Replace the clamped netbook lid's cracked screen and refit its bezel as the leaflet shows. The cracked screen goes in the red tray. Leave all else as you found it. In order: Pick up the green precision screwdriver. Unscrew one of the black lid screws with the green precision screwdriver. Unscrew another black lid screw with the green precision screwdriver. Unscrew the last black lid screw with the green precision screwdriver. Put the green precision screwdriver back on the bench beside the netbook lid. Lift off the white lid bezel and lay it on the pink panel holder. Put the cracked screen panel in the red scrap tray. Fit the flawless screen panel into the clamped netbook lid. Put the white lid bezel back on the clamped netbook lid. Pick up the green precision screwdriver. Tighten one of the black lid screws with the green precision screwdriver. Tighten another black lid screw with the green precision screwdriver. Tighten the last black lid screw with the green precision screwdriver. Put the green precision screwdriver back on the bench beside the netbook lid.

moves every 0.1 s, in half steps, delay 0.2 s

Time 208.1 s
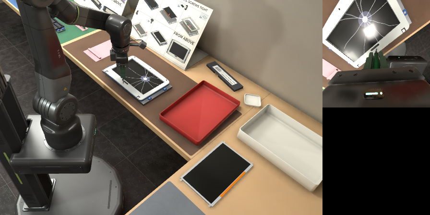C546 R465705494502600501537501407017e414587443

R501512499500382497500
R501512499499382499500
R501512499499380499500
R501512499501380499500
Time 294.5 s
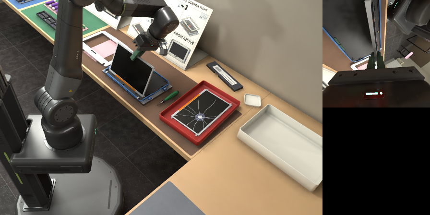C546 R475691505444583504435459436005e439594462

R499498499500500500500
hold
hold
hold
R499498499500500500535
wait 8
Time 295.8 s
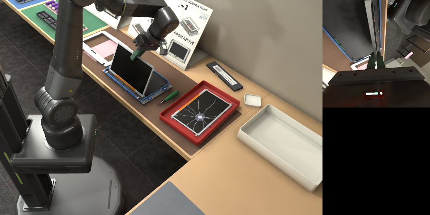C546 R475691505444583504435459436019e439594462

R500500497
hold
hold
hold
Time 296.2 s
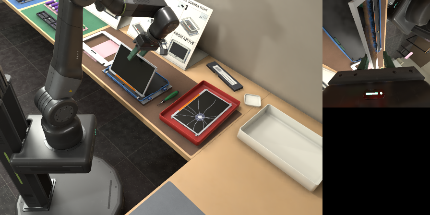C546 R475691505444583504435459436040e440594462

R500494500501500499500
R503492506
R512500516
R525514526501500501500
R530532529
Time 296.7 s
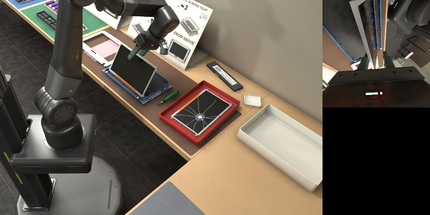C546 R476691507444583504435459436040e440595463

R532548528
R526556525
R522560520501500499500
R517556515504500496500
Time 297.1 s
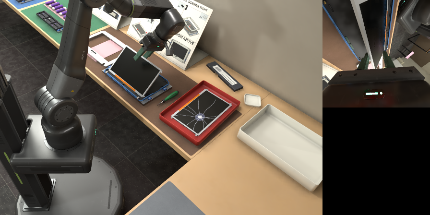C546 R482697512444582504435459436040e447599469

R511552512506500492500
R505542506512500486500
R503530503516500485500
R503516500515500486500
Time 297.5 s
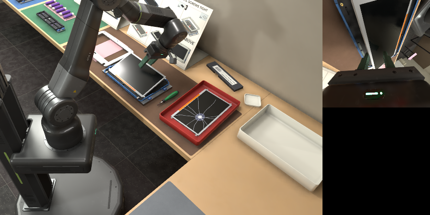C546 R486712517447584507434464435040e454604475

R503508500509500489500
R501502501
R501498501
R501498501
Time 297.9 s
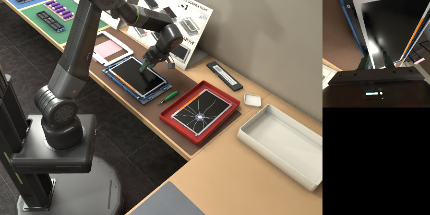C546 R487715518454588514431475432040e453603474

R500498500
hold
hold
hold
R496490501501500499460
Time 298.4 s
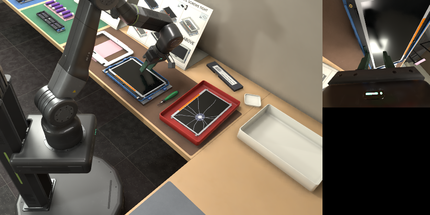C546 R488715518455588514431476432039e453603474

R490480504499500496500
R463480513496498484500
R434486524492498471500
R411492531488496461500
R400500537487494457500
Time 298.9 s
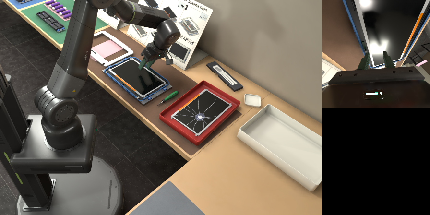C546 R484713520459590513430478432040e447600473

R403506537488496459500
R416510533491496464500
R447516523495498477500
R476520512499500490500
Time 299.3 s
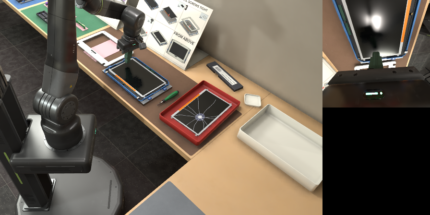C546 R464713528489599503428494431000e427594471

R494518500
R504510493
R507502490
R507500490
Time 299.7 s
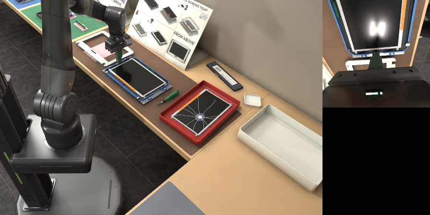C546 R456717531500600500428500430000e422594474

R503498494
R500498497
R500496500
R499496501
